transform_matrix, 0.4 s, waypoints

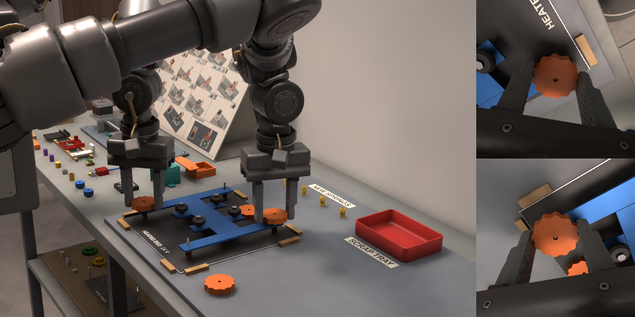R 536 -79 916, 0 0 -100, -99 16 0, 46. L 345 67 916, 0 0 -100, -78 62 0, 46. Camera 15 -1104 1456, 38 86 -36, 91 -41 -1
right matrix: -0.158 -0.987 -0.003 0.536 -0.987 0.158 0.000 -0.079 0.000 0.003 -1.000 0.916; gripper: 0.046
left matrix: -0.620 -0.784 0.000 0.345 -0.784 0.620 0.001 0.067 -0.001 0.001 -1.000 0.916; gripper: 0.046

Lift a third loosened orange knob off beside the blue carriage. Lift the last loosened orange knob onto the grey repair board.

right matrix: 0.633 -0.774 -0.003 0.536 -0.774 -0.633 -0.001 -0.079 -0.001 0.002 -1.000 0.917; gripper: 0.038
left matrix: 0.165 -0.986 0.000 0.345 -0.986 -0.165 -0.007 0.067 0.007 0.001 -1.000 0.916; gripper: 0.036
